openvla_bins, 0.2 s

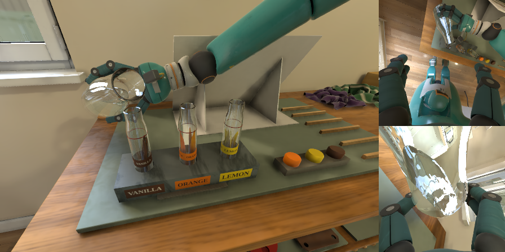R -188 -61 334, -94 32 -10, -30 -93 -21, 70, tips 0 -47 145, 12 39 146, -12 41 147. L -131 -239 107, 0 85 52, 89 -23 39, 126, tips 0 75 145, 12 -74 147, -12 -74 147. Base. Head -27 31. Camera 278, 0 -86 -52

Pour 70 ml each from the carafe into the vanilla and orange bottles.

128 128 128 128 128 128 112 128 128 128 128 128 128 128 128 128 128 128 128 128 128 128 255 128 128 128 128 128 128 128 128 128 128 128 128 128 128
